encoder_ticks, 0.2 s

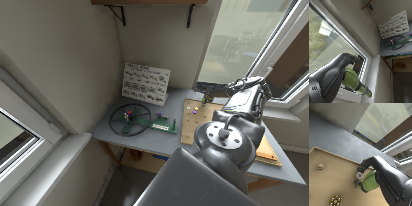R joints 78 96 -125 60 70 -28 73, 197 -822 21, -2 -1 -100, 17 -99 1, 30, tips 16 24 124, 24 70 125, 7 70 125, -10 40 66, -22 39 60. L joints 115 85 -30 130 -54 102 -143, 205 270 500, 24 -11 -97, -86 43 -26, 96, tips 15 12 123, 21 -106 124, 4 -106 125, -13 -107 122, -28 -104 102. Torso joints 402. Base. Head -48 42. Camera 75 -64 618, 50 -55 -67, -74 -67 0
2940,3142,622,2736,2847,1730,2874,30,16,24,124,24,70,125,7,70,125,-10,40,66,-22,39,60,3353,3010,1706,3529,1435,3209,426,96,15,12,123,21,-106,124,4,-106,125,-13,-107,122,-28,-104,102,402,0,0,2048,1503,2526

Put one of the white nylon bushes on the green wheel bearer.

2941,3145,628,2738,2842,1725,2873,30,15,25,124,24,70,125,7,70,125,-10,40,66,-22,39,60,3353,3011,1706,3528,1435,3209,426,96,15,12,123,21,-106,124,4,-106,125,-13,-107,122,-28,-104,102,402,0,0,2048,1503,2526
